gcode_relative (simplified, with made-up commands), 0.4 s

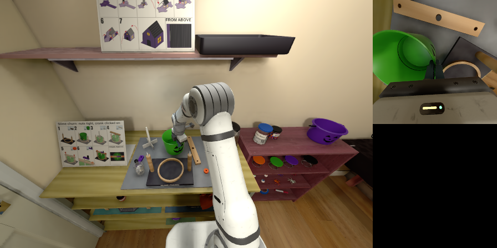R 580 171 114, 8 4 -100, -86 -50 -9, 3. Base. Camera 10 146 728, 79 -3 -61, -4 -100 0

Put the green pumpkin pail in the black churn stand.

G91 G1 X-1.5 Y0.1 Z29.8 A0.0 B-0.2 C-0.3 S3.6
